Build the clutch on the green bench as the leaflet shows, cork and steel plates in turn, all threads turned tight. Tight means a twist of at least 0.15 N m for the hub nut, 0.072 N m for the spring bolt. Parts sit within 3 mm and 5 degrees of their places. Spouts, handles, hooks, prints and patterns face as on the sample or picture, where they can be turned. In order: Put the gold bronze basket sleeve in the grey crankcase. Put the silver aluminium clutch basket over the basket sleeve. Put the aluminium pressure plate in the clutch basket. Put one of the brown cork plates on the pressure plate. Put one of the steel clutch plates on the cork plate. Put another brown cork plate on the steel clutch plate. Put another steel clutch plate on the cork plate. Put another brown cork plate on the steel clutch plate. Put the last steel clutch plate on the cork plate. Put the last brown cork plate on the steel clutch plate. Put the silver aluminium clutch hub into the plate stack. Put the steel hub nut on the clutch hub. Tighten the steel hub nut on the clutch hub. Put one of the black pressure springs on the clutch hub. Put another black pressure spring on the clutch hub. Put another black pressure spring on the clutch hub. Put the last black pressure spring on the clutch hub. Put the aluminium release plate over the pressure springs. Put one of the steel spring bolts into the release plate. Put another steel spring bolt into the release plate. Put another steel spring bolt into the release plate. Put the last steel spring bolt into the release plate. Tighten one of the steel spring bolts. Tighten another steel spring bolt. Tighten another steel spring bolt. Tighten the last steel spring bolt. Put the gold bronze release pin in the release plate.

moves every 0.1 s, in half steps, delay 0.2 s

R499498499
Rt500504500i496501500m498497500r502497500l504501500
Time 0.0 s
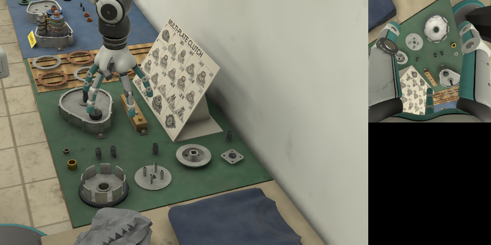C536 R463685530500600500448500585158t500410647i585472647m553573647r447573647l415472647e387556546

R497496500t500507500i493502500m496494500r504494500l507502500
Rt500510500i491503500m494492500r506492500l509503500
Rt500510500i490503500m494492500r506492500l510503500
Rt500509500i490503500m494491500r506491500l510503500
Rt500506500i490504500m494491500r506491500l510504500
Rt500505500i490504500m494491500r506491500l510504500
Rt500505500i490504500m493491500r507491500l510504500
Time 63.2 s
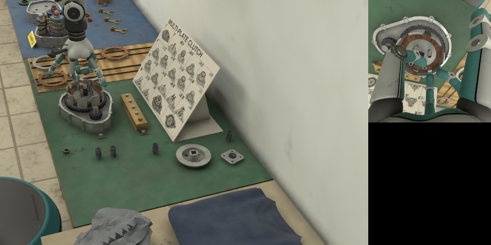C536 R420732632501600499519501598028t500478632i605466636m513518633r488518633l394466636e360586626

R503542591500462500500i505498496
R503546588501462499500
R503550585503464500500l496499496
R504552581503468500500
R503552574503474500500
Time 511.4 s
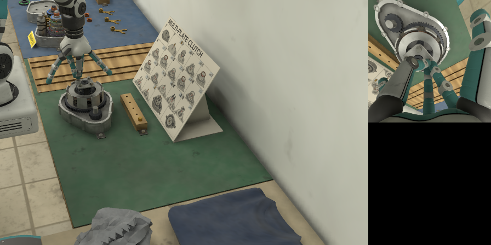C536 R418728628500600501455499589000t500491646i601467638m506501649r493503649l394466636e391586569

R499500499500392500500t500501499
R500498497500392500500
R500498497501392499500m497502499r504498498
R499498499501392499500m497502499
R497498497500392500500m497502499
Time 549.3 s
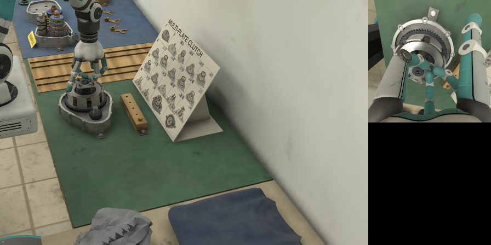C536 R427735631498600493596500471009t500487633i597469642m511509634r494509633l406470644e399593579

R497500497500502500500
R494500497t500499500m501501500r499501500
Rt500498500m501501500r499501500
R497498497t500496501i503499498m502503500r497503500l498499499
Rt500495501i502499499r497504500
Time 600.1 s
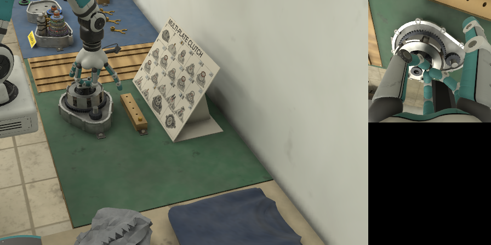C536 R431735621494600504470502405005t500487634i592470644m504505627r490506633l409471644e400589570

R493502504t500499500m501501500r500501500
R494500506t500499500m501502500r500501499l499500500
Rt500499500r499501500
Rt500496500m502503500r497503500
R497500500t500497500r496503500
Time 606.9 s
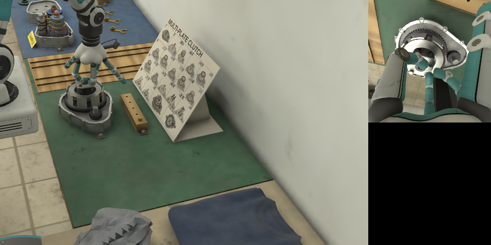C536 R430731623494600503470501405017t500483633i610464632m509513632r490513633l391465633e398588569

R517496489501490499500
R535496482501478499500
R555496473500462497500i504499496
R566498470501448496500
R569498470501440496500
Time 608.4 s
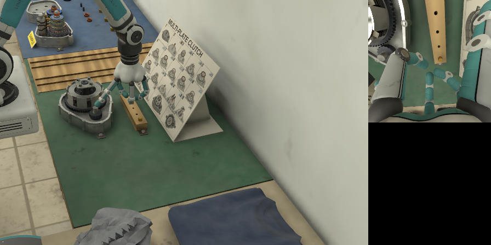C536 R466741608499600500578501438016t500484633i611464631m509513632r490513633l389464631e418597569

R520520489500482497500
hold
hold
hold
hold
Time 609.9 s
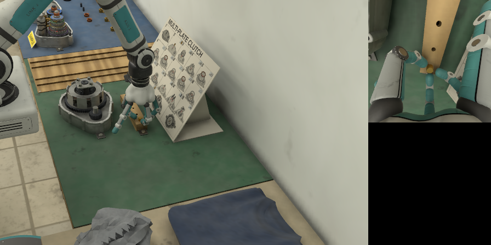C536 R474758605500600499592500461025t500480633i611464631m512516633r488517633l389464631e430608575

Rt500504500i502499498m498497500r502497500
Rt500505500m497496500r503496500
Rt500505500m497496500r503496500
Rt500505500m497496500r503495500
Rt500505500m497496500r503495500
Rt500505500m497496500r503495500
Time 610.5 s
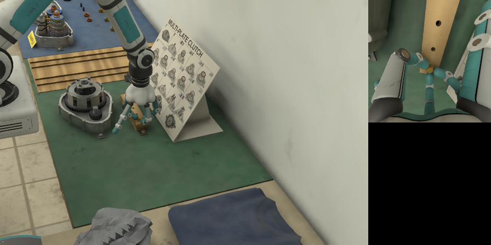C536 R474758605500600499592500461016t500485633i612464630m510513633r491513633l389464631e430608575

Rt500501499m499499499r501499499
Rt500503497i499500501m498498497r502498497l501500500
Rt500504496i496501504m498497496r502497496l504501503
Rt500505497i494502505m497496497r503496497l506502505
Ri493502506l504502503
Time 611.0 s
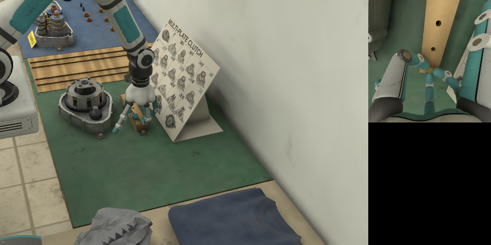C536 R474758605500600499592500461011t500487633i611464631m508511633r492511633l390464632e430608574

Ri494502505l502501501
Ri495502504
R499492499i497501502l498499499
R497480500
R490468504i499500501l497499498
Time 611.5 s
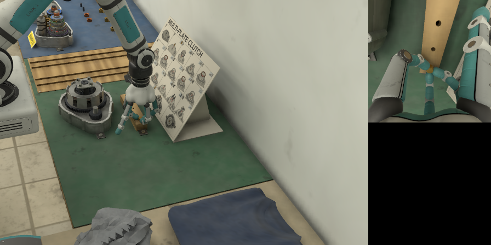C536 R474758605500600499592500461010t500487633i603467638m508511633r492511633l401468641e430608575

R476462510500498500500i497501502
R459454521500494500500
R445444532500490500500i499500501
R434434538501488501500i499500500
R429430540501486501500
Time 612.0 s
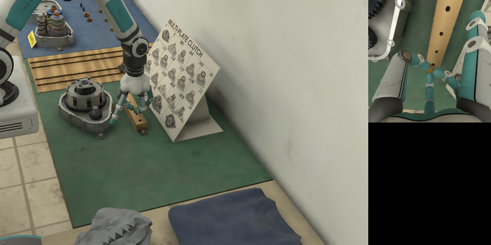C536 R468748609500600499593499464010t500487633i599468640m508511633r492511633l398467638e424602573

R426430537500484500500i500500499
R421432531500482500500i498501501
R415438525501482501500i496502502
R409446520501484501500
R409470520499484501500
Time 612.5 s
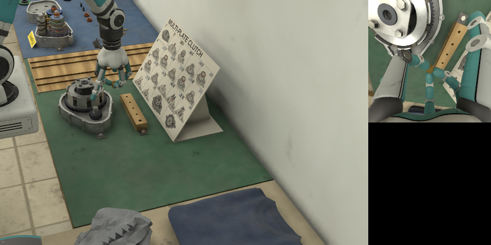C536 R450732618501600500597499476010t500487633i598468640m508511633r492511633l398467638e406591570

R414502521499486501500
R429524520500488503500
R450528516501492501500
R472522508
hold
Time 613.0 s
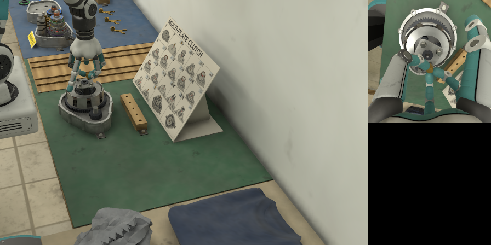C536 R426728624501600499600499490010t500487633i594470642m508511633r492511633l398467638e394587568

hold
hold
hold
R501504499500502500500
R501510499500506500500
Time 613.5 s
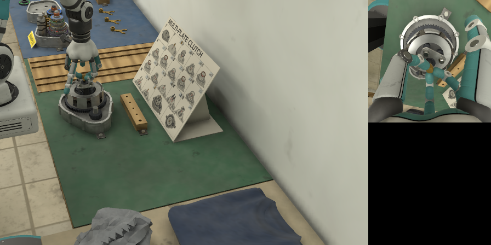C536 R424731625500600500600500491010t500487633i594470642m508511633r492511633l398467638e394587570

R500512497
R500510497
hold
hold
hold
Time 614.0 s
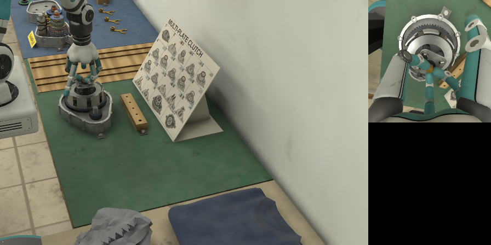C536 R424733625500600500599500488010t500487633i594470642m508511633r492511633l398467638e395588572

Rt500502498m499498499r501498498
Rt500500499m500499500r500499500
Rt500499500m500501500r500501500
Rm500501500r499501500
Rt500499500m501501500
Rt500499500m501501500r499501500
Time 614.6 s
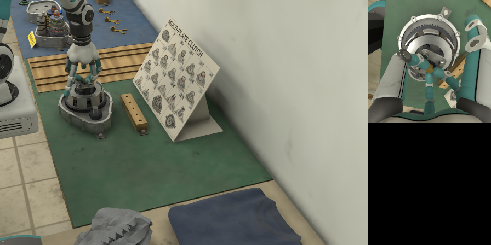C536 R424733625500600500599500488012t500486633i594470642m509511634r492511634l398467638e395589572

Rt500496499m502503499r498503499
Rm502502499
Rt500498500i503499498m501501500r499502500l498499499
Ri510497494l494498495
Rt500501500
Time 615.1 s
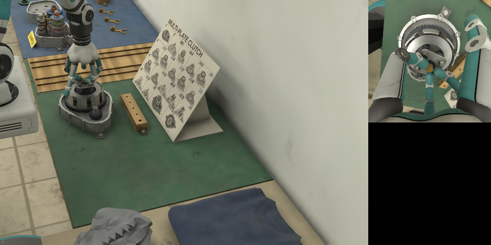C536 R424733625500600500599500488017t500483633i594470642m510513633r490513633l398467638e395589572

Ri508497495
Ri504498497l496499496
Rm500500499
hold
R500492497t500497500i503499498m502503500r498503500
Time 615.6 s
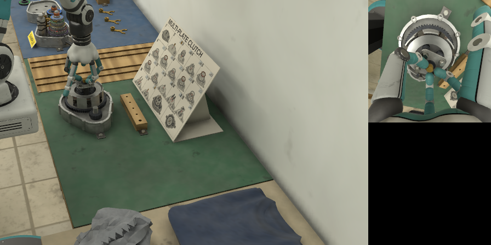C536 R424733625500600500599500488019t500483633i605466635m511514633r490514633l395466636e395588572

R500480497t500493500i505499496m504505500r495506500
R497464497t500490500i505499496m505508500r494509499
R492448494t500489500i503499497m506509500r493509500
R484436493t500489502i504499496m507510502r494509502l490497491
R480426492t500489507m507510507r493509507
R477422489t500491509m506508509r493509511
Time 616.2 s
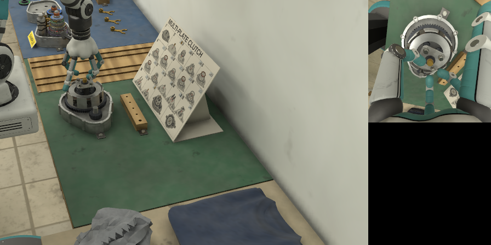C536 R424726625501600500599499488037t500473633i609465633m515521633r484522632l396466637e392586567

R477420489t500491510m505507509r494508511l496499496
R477422489t500491507i504498496m507509508r493509508l497499497
R479424490t500490504m507510505r494509504
R482434490t500489501m508511503r493510501
R484450493t500489500m507510501r493510500
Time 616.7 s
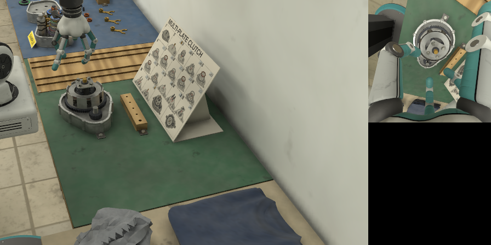C536 R418706623501600500599499488069t500458645i610465632m525534644r474535645l390464632e383580550

R490470496500500503500t500486500m507510500r493510500
R497486497t500486501m507510500r493510500
Rt500487501m507510500r493510500
Rt500488500m507510500r493510500
Rt500489500m507510500r493510500
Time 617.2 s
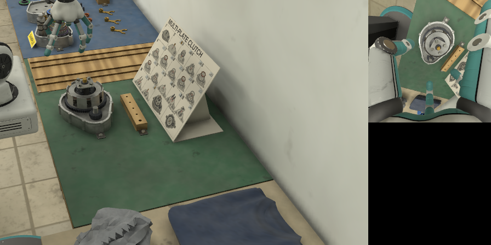C536 R415695622500600500599500488101t500441646i612464630m534547647r465548647l389464631e379579542

Rt500488500m507510500r493510500
Rt500488500m507510500r493509500
Rt500489500m507509500r493509500
Rt500489499m507509499r493509499
Rt500494500r496506500
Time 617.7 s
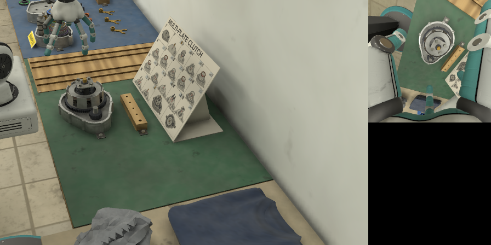C536 R415695622500600500599500488142t500420647i612464630m546564647r454564647l389464631e379579542

Rt500497500m502503500r498503500
hold
Rt500505500m498497500r501499499
Rt500516505m491487505r509488505
Rt500529507m489485505r511485505
Rt500529505m489485504r511485504
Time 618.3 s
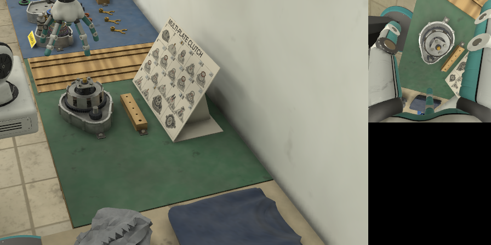C536 R415695622500600500599500488158t500411647i612464630m552572647r447572647l389464631e379579542

Rt500529503m489485503r511485503
Rt500526500m489485502r511485502
Rt500522498m489485501r511485501
Rm489485500r511485500
Rt500511496m489485499r511485499
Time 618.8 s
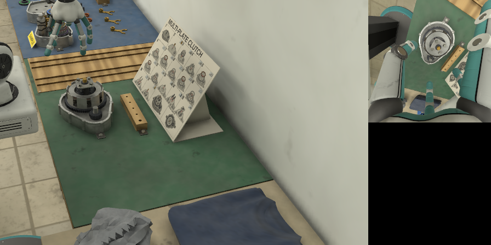C536 R415695622500600500599500488101t500452654i612464630m537551652r463552652l388464630e379579542

Rt500510495m489485498r511485498
Rm490487497r510486497
Rt500504497m493490496r508489496
Rm495493497
R500500497t500487498i501500499m506508494r494508494l499499499
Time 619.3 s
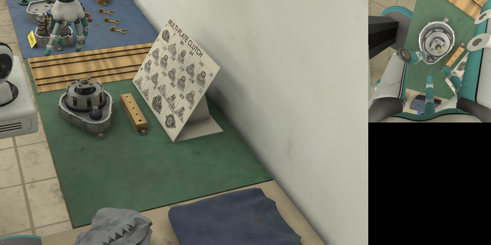C536 R415695622500600500599500488051t500473648i612464630m521529651r479530651l388464630e379579542

R501504499t500488493m505507491r495507491
R504510501t500494490m503504489r497504489
R506514503500498500500t500504488m498497488r502497488l499500499
R506516503t500508492m495493492r505493492
R508520503500496500500t500508496m494492496r506492496
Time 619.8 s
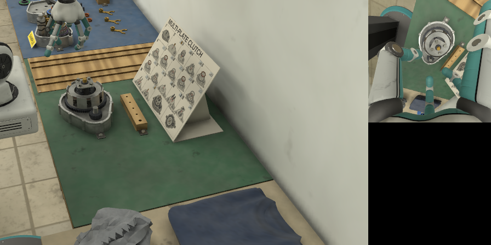C536 R415696622500600500599500488056t500464641i611464631m521529641r479529641l388463630e379579543

R510526504m494492499r506491499
R510530507497496500500t500503499m494492499r506491499
R510532507497496500500t500503499m497495499r503495499
R513534507499494501500t500504500m497495500r503496500
R513534507499494501500t500504500m497496500r503497500
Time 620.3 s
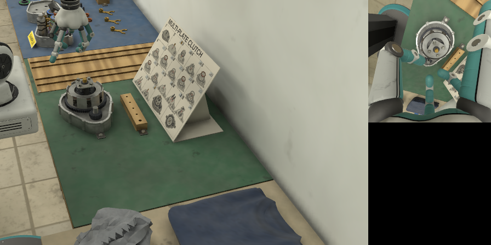C536 R417703624499600499600501491032t500474633i611464631m514519633r486518633l389464631e382580550

R513534507499494501500t500505500
R513534507500494500500t500505500
R511532506500494500500t500505500
R510532507499494501500t500500499r500499500
R510534507499494501500t500502498i501500499m498497498r502497498l500500499
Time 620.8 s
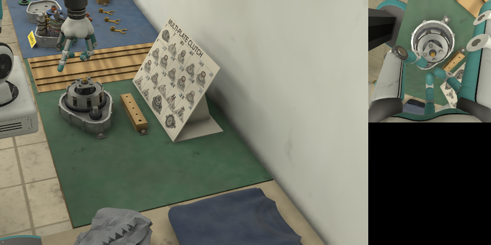C536 R421712626498600497600502497020t500480632i611464631m510513633r490514633l389464631e387583559

R511534506499494501500t500502500i503499497m500501500r500499500l498499498
R511532506499494501500m500501500r500501500l497499497
R510532507r499501501
R510528507500496500500l498499498
R508524506500496500500
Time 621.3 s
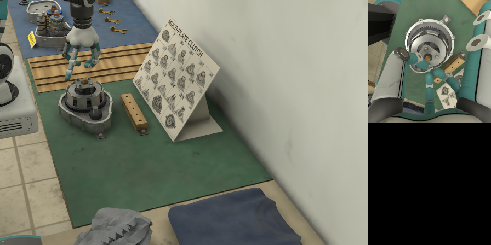C536 R424722629497600495600503502015t500483632i611464631m509513632r491512632l389464631e393586568

R507520501
R504516501500498500500l499500499
R504512501
R504510501500498500500
R503510500
